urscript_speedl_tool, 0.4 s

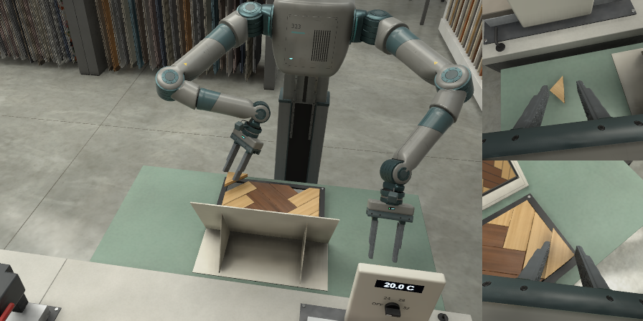R -34 1038 1273, -41 86 -30, -59 0 81, 53. L 433 1031 868, -11 85 -52, -98 0 21, 58. Base. Camera 1953, 0 61 79, 100 0 0

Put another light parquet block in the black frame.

speedl(in_tool([-0.007, 0.000, 0.010, 0.00, 0.00, 0.00]), a=5) # right
rq_move(161) # right
speedl(in_tool([-0.003, -0.022, 0.043, -0.03, 0.00, 0.03]), a=5) # left
rq_move(139) # left
set_base([0.000, 0.000, 0.000])
